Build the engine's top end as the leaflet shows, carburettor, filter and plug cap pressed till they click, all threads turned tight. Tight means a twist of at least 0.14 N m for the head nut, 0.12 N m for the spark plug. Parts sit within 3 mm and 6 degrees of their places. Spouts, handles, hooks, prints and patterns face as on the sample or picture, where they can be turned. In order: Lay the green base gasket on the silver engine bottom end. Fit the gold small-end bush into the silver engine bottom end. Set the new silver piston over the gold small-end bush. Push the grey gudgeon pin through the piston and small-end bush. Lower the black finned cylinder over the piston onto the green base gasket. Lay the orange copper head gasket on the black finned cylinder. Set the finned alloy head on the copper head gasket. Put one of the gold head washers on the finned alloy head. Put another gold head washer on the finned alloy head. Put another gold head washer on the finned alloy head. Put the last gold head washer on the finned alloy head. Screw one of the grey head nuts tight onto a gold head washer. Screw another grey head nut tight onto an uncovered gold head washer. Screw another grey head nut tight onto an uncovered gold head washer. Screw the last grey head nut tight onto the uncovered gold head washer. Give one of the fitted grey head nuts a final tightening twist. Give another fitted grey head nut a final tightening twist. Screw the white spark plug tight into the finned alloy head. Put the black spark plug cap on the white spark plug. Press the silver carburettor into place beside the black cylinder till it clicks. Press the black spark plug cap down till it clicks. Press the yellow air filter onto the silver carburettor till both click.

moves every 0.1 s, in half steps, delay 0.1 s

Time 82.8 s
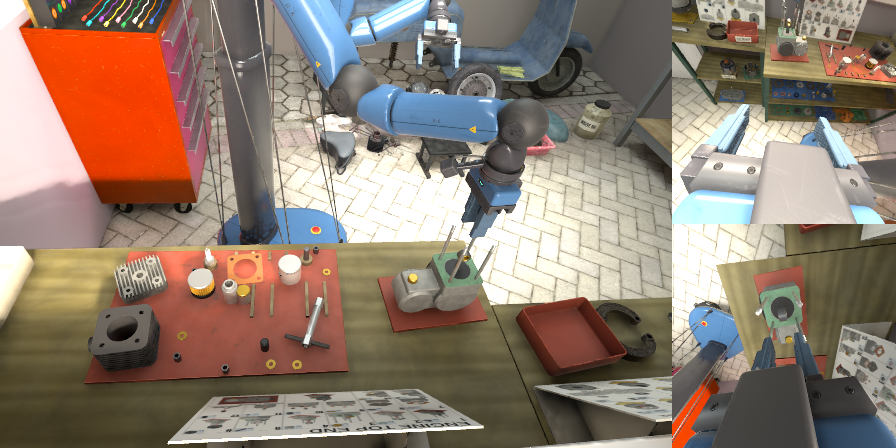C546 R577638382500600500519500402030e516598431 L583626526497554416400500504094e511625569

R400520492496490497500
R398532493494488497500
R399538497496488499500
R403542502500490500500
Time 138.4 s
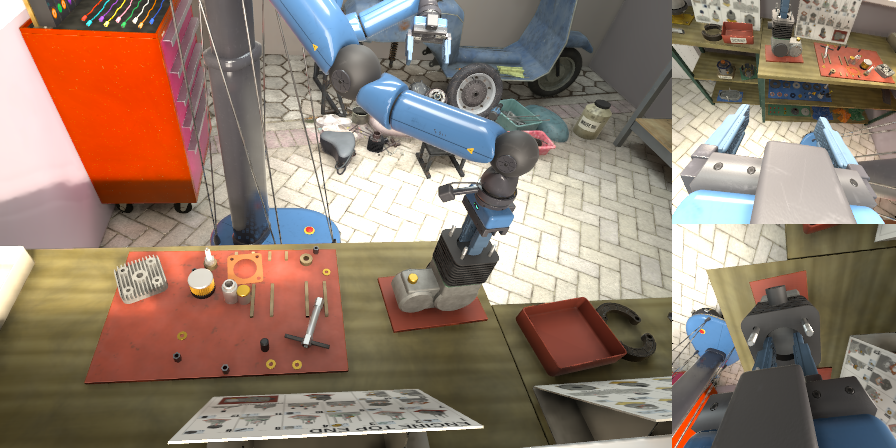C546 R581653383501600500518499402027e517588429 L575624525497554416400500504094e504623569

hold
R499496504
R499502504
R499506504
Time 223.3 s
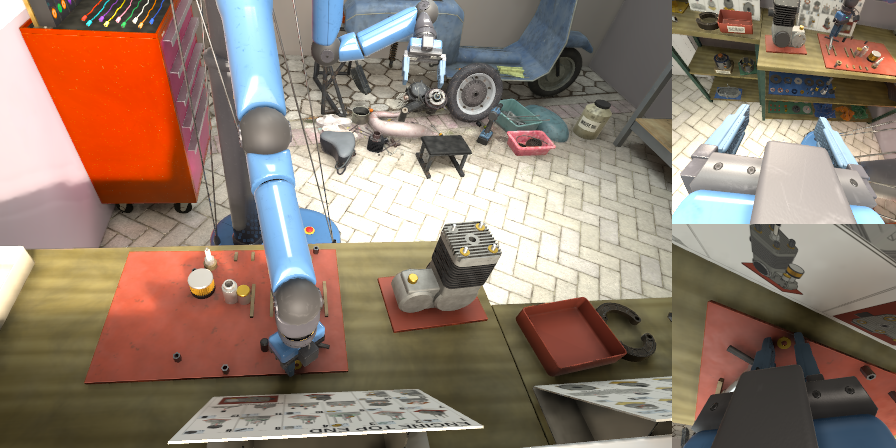C546 R496699337500600500422500437030e476610409 L575638525497554416400500504094e504637569

hold
hold
hold
hold
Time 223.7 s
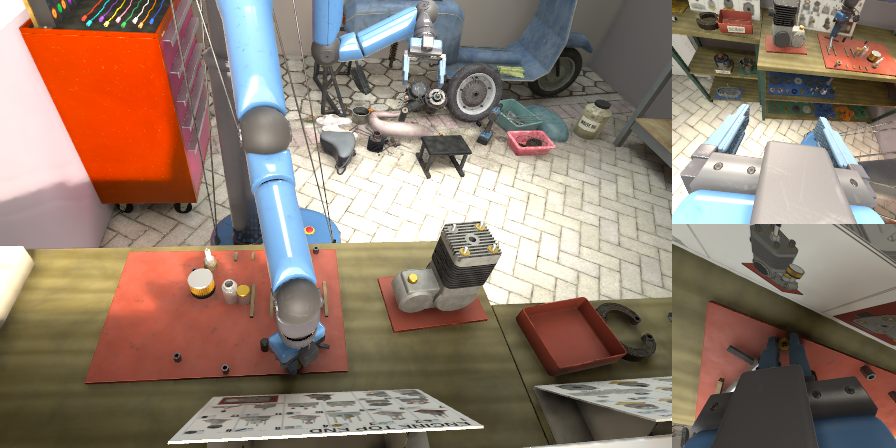C546 R496699337500600500422500437017e476610409 L575638525497554416400500504094e504637569

hold
hold
R500492500e500494500 L500492500e500494500
R500480500e500480500 L500480500e500482500
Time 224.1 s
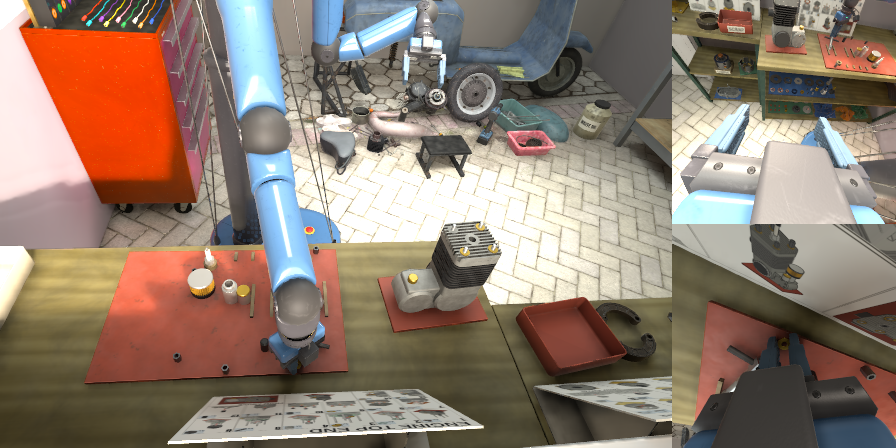C546 R496699338500600500422500437017e476610409 L575638525497554416400500504094e504637569

R500474502e500472500 L500472500e500472500
R500478502e500476500 L500478502e500476500
hold
hold
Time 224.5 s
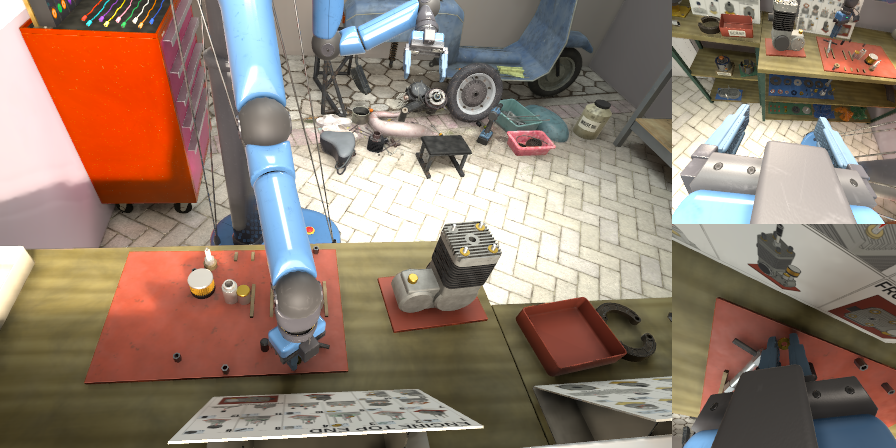C546 R496694338500600500422500437017e476606409 L575633525497554416400500504094e504633569

hold
hold
hold
R506484503
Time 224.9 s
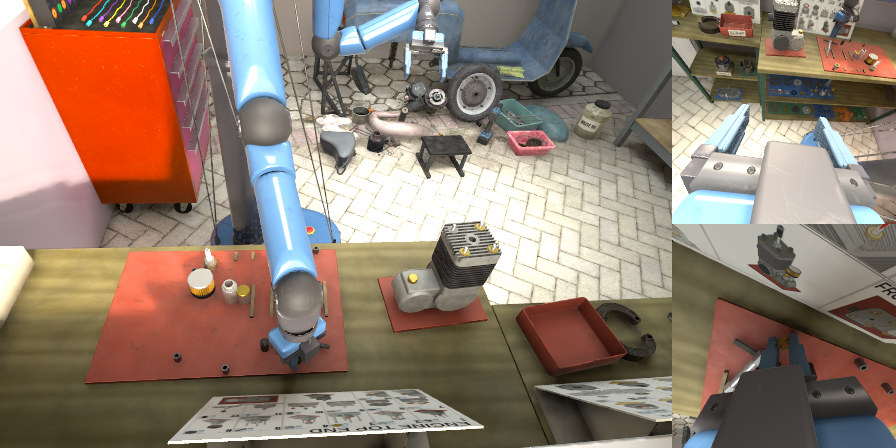C546 R497694338500600500422500437017e476606409 L575634525497554416400500504094e504633569

R517470509
R540460520
R560454533
R573450539500498500500 L500500500
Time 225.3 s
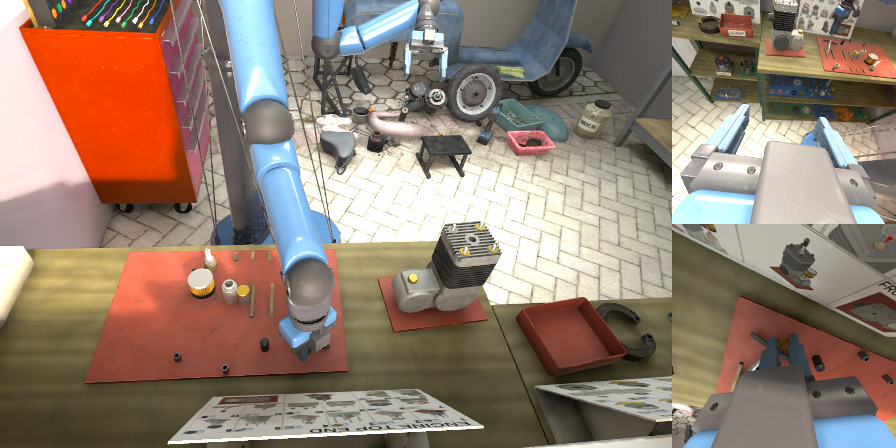C546 R503687341500600499422500437017e477609413 L575633525497554416400500504094e504633569

R577448541
R577446543
R576446545
R574446545
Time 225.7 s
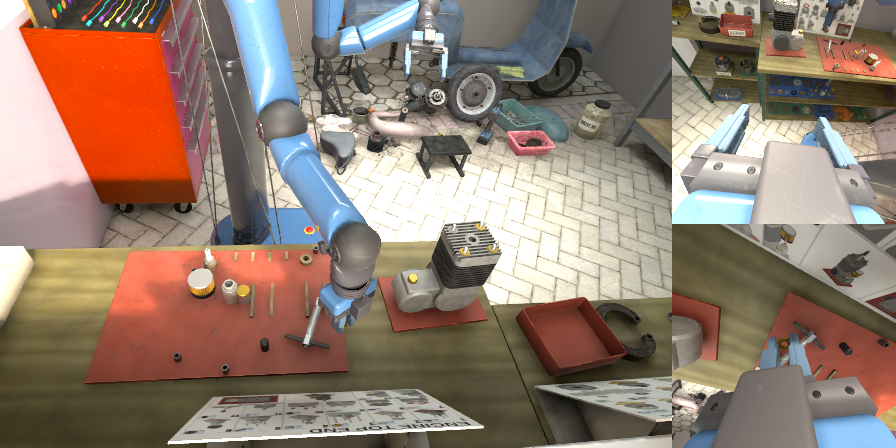C546 R520676350500600499423499436017e483614421 L575634525497554416400500504094e504633569

R574446545
R576446545
R576446545
R574446545502498500500
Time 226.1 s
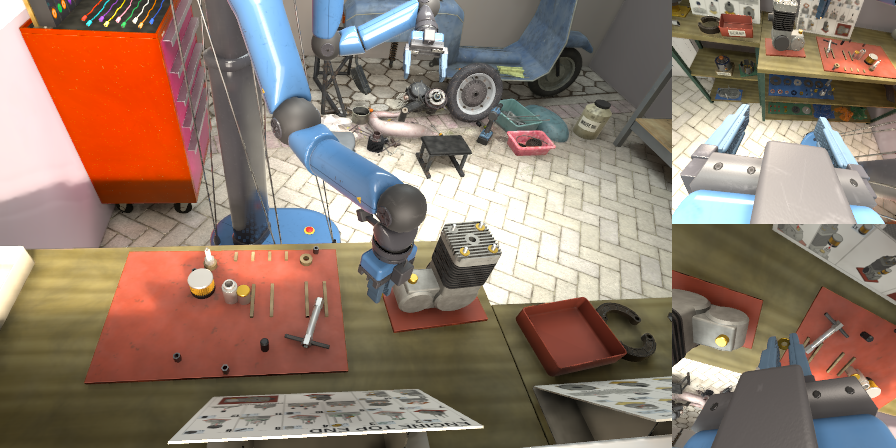C546 R537664361500600499423500436017e489614425 L575634525497554416400500504094e504633569

R572446547
R572446549
R571446551
R569448551500498498500
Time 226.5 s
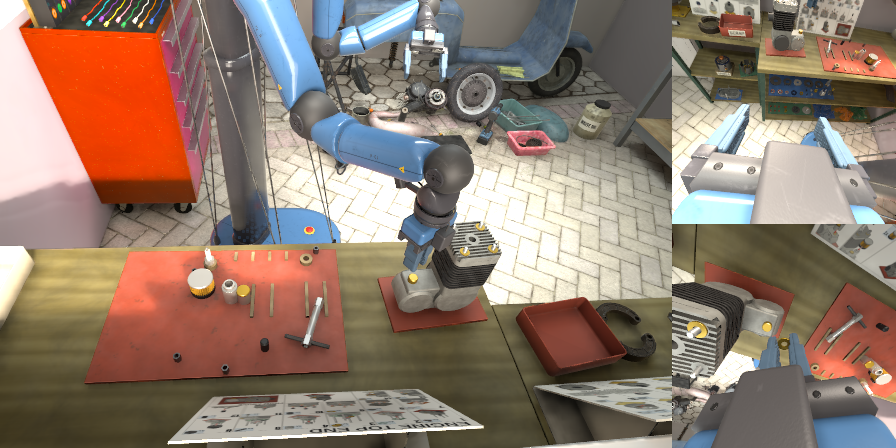C546 R553652371500600500423500436017e498611428 L575634525497554416400500504094e504633569

R568452548
R560464543
R553472538500500500500
R544482533
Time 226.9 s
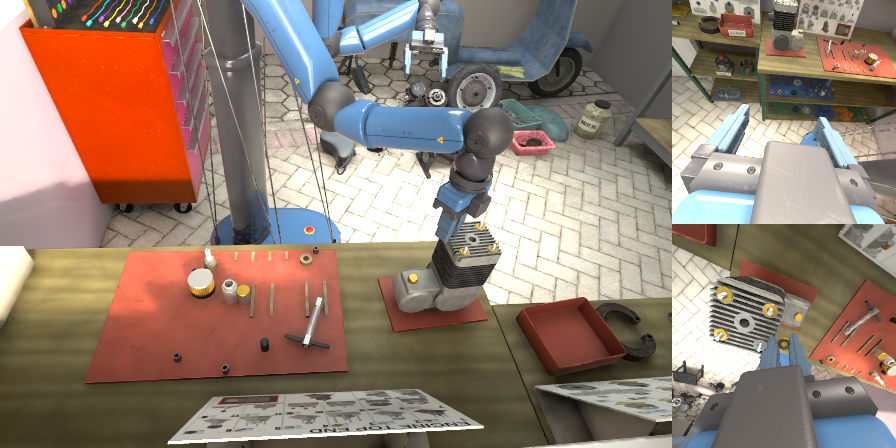C546 R567642382500600500424500435017e507607430 L575634525497554416400500504094e504633569

R534490527
R520502517
R509508507
R504506503
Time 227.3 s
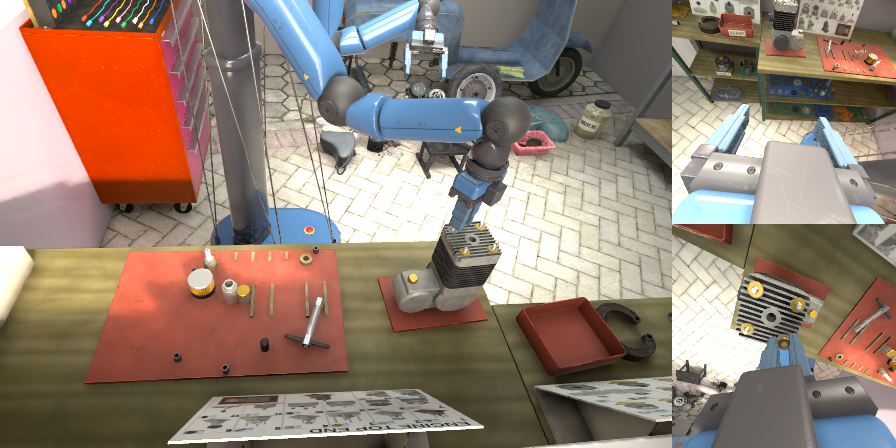C546 R574641387500600500424500435017e511604432 L575634525497554416400500504094e504633569

R500502500
hold
hold
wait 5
R495504507
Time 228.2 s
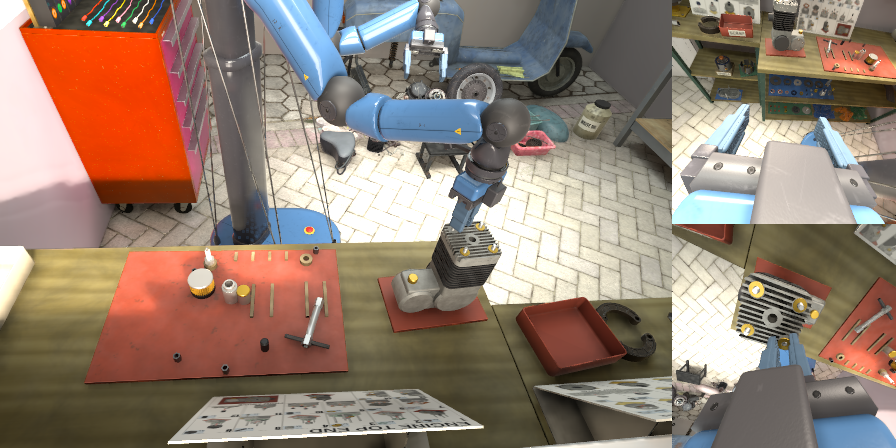C546 R574642387500600500424500435017e512604432 L575634525497554416400500504094e504633569

R490510513
R491512509
R495512503
R500512500
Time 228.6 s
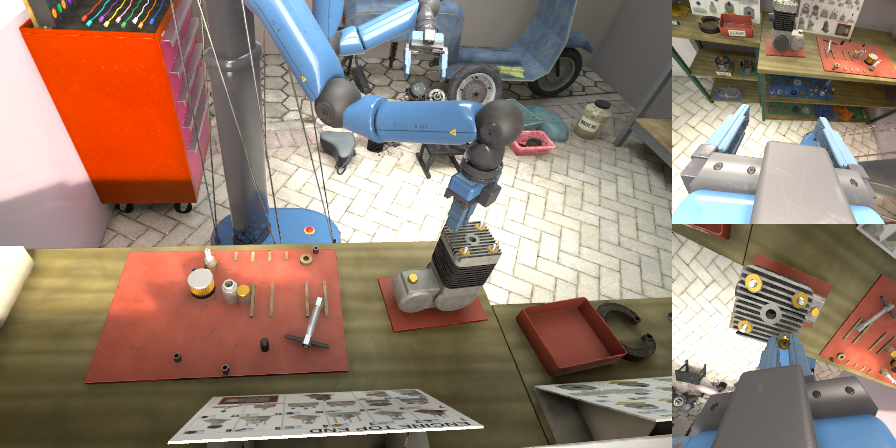C546 R573643389500600500424500435017e510606434 L575634525497554416400500504094e504633569

R500514500
R500514500
R500514500
hold
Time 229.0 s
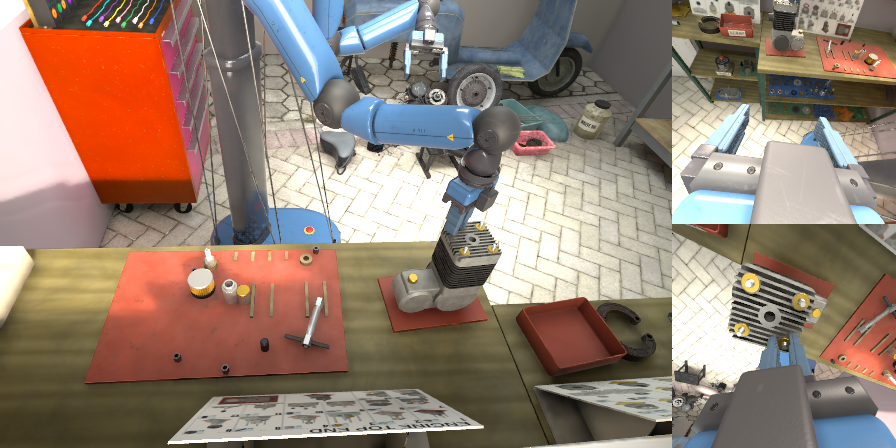C546 R573647389500600500424500435017e509607434 L575634525497554416400500504094e504633569

R498502500
hold
hold
R500502500502500500510
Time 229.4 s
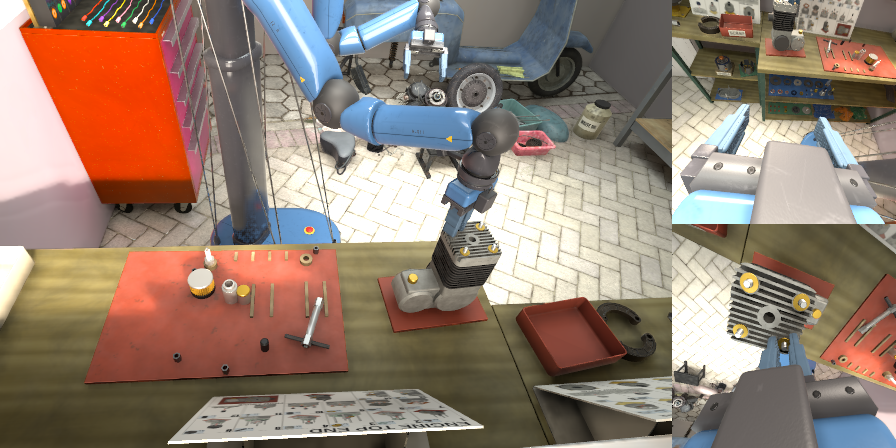C546 R573647389500600500424500435017e509607434 L575634525497554416400500504094e504633569

hold
R500502500500500500500
hold
hold
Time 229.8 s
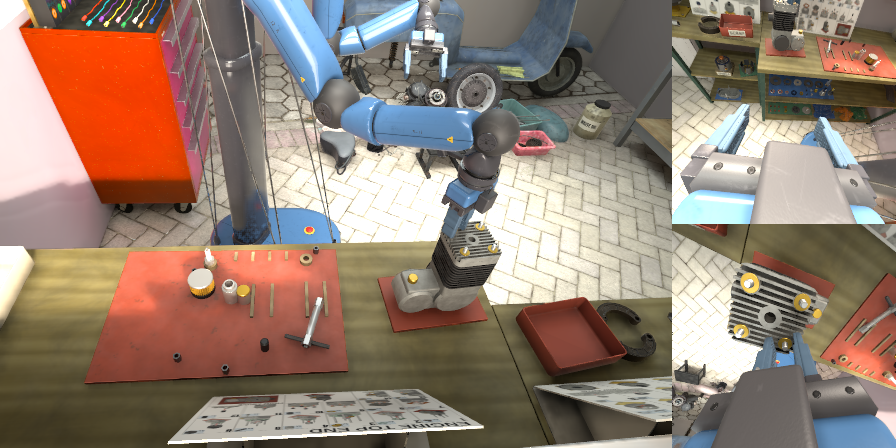C546 R573647389500600500424500435027e509607434 L575634525497554416400500504094e504633569

hold
R498492500
R498482500
R500470500
R498462498498498500500
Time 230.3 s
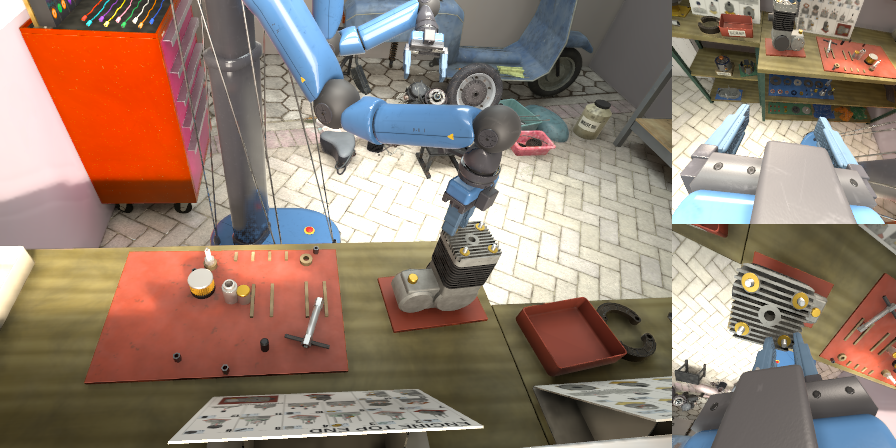C546 R572645389500600500424500435027e510607434 L575634525497554416400500504094e504633569

R489462490497492495500
R477470478493486493497
R459488466493476493500
R444506455496468497500
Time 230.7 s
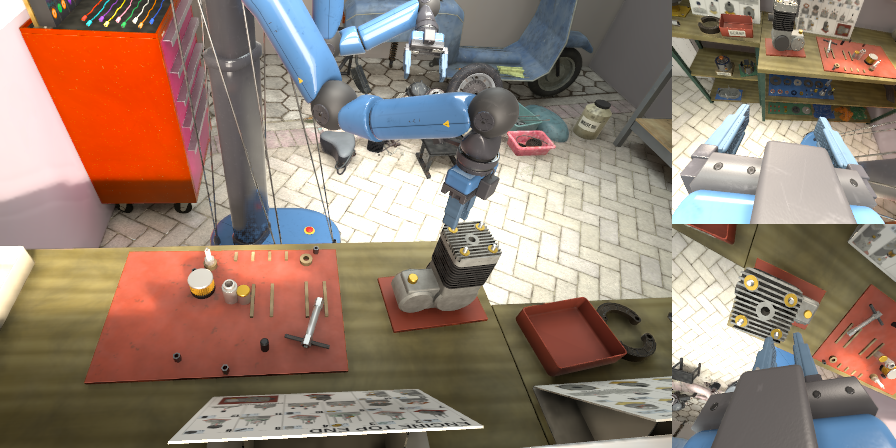C546 R569638385504600496430500429027e508607433 L575634525497554416400500504094e504633569

R433522450499464504500
R427532447501460508500
R423538448505458509500
R418540450505456507500
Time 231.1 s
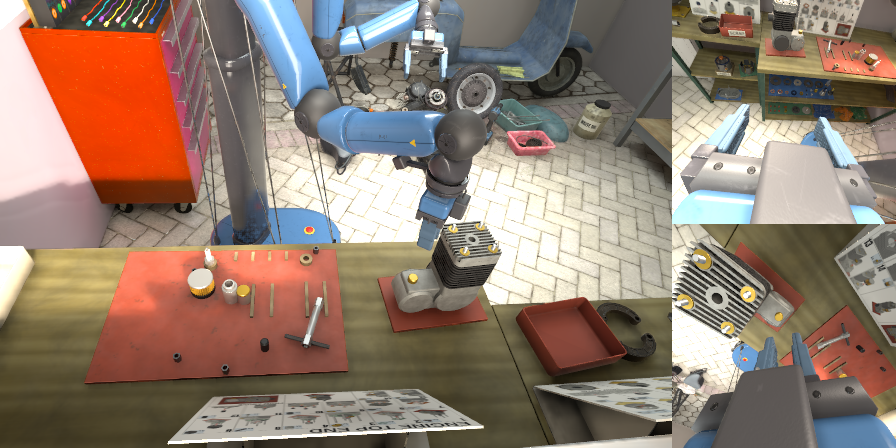C546 R554643374502600498453499412024e500611430 L575633525497554416400500504094e504633569

R414540449501454504500
R414540449500454502500
R414540451500452500500
R414540453500452500500
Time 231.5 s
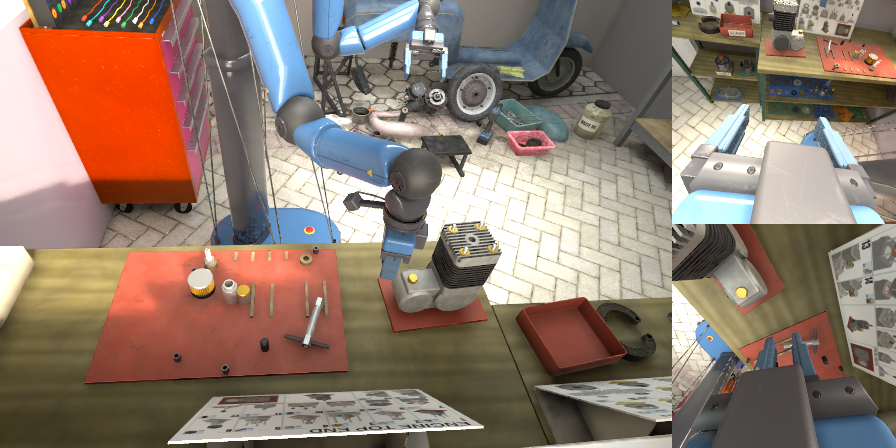C546 R535652362500600500487500401024e491613426 L575634525497554416400500504094e504633569

R414540455500454500500
R415540457498454502500
R413540457498452502500
R411540459500452500500
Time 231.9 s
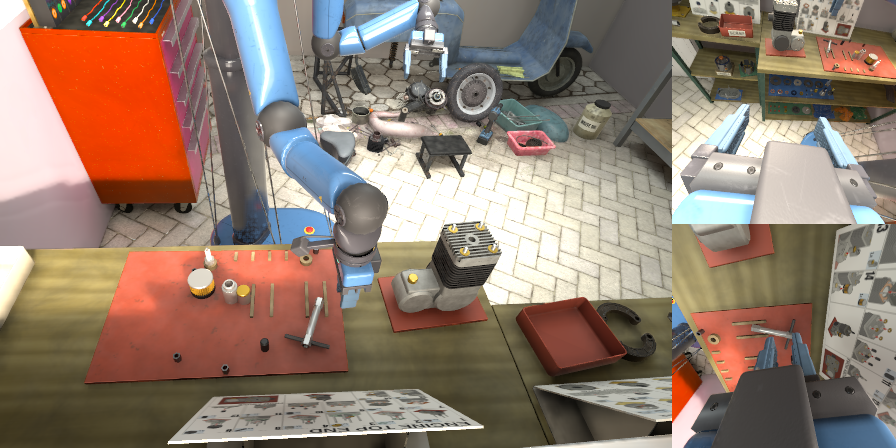C546 R516662352500600500523500403024e482615424 L575634525497554416400500504094e504633569

R411540461500452500500
R410540465498452500500
R410540467498454500500
R410540469500454502500
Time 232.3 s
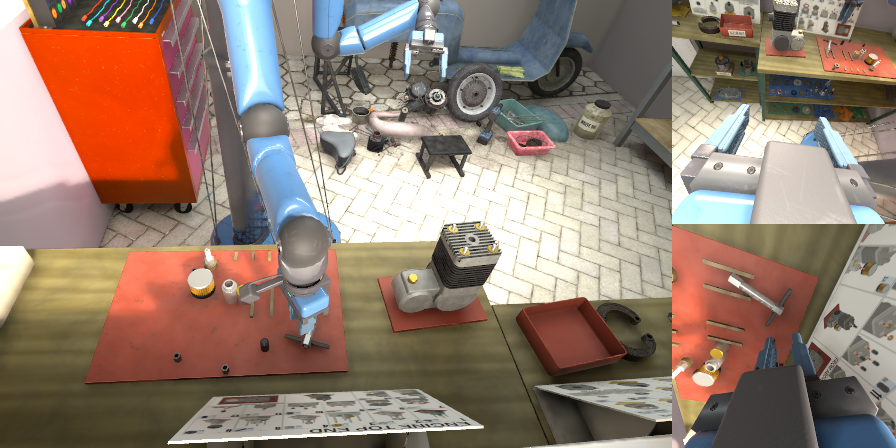C546 R495671344501600501556500417024e474616421 L575634525497554416400500504094e504633569

R414536469500456502500
R419534474498460500500
R427530477498464500500
R434526480500468502500
